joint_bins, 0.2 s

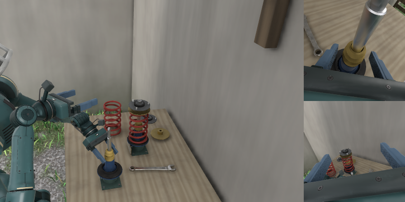R joints 66 62 -13 137 -108 66 32, 405 -183 517, 84 54 -7, 55 -83 11, 110. L joints 47 19 -56 106 -141 60 16, 509 -69 146, 50 -64 -58, -78 -62 1, 69. Torso joints 301. Base. Camera 362 -1066 1005, 27 83 -49, 96 -28 6

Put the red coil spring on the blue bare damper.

128 128 128 128 128 128 128 255 129 133 131 138 131 134 131 243 128 128 128 128
